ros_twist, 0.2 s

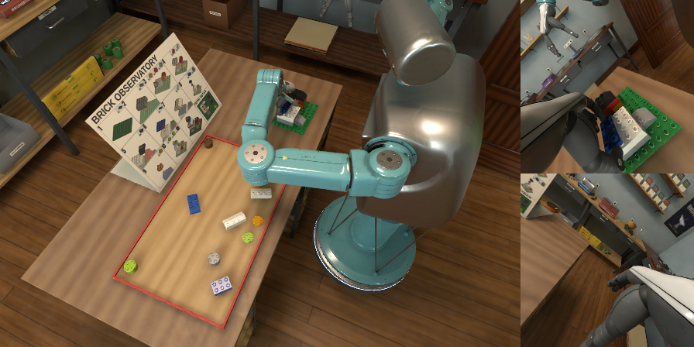R 419 -420 204, 0 0 -100, 98 -20 0, 96, tips 15 -12 123, 21 106 124, 4 106 125. L 473 -57 55, 0 0 -100, 5 100 0, 33, tips 16 -14 115, 15 -80 113, 6 -44 69. Base. Camera 229 743 888, 21 -51 -83, -92 -40 1

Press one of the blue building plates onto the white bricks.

right_twist: {linear: {x: 0.000, y: 0.000, z: 0.000}, angular: {x: 0.00, y: 0.00, z: 0.00}}
right_gripper: {position: 0.096}
right_thumb: {thumb_x: 0.000, thumb_y: 0.000, thumb_z: 0.000}
right_index: {index_x: 0.000, index_y: 0.000, index_z: 0.000}
right_middle: {middle_x: 0.000, middle_y: 0.000, middle_z: 0.000}
left_twist: {linear: {x: 0.000, y: 0.000, z: 0.000}, angular: {x: 0.00, y: 0.00, z: 0.00}}
left_gripper: {position: 0.018}
left_thumb: {thumb_x: 0.001, thumb_y: 0.005, thumb_z: 0.002}
left_index: {index_x: 0.002, index_y: 0.007, index_z: -0.002}
left_middle: {middle_x: 0.000, middle_y: 0.000, middle_z: -0.009}
cmd_vel: {linear: {x: 0.000, y: 0.000}, angular: {z: 0.00}}
